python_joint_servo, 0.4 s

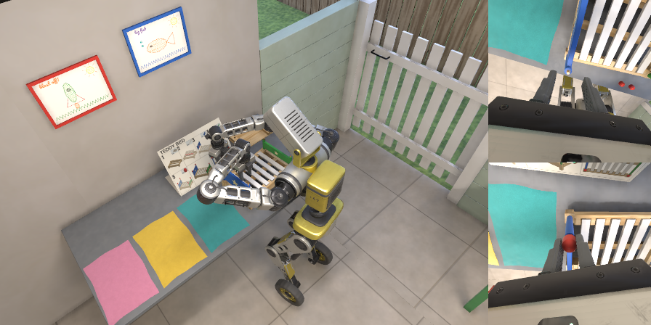R joints 101 -15 -98 43 106 -91 51, 496 110 228, 0 0 -100, 11 -99 0, 23. L joints 119 45 -96 129 115 -88 76, 301 133 272, 0 0 -100, -12 -99 0, 45. Torso joints 401. Base. Camera -465 923 1606, 46 -48 -75, -77 -63 -7
right.servo_j([1.771, -0.270, -1.711, 0.751, 1.844, -1.582, 0.895])
right.gripper.move(0.023)
left.servo_j([2.072, 0.779, -1.679, 2.258, 2.001, -1.540, 1.332])
left.gripper.move(0.045)
torso.move(0.401)
base.move(0.000, 0.000, 0.000)

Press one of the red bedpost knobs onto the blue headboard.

right.servo_j([1.757, -0.268, -1.715, 0.758, 1.835, -1.570, 0.899])
right.gripper.move(0.000)
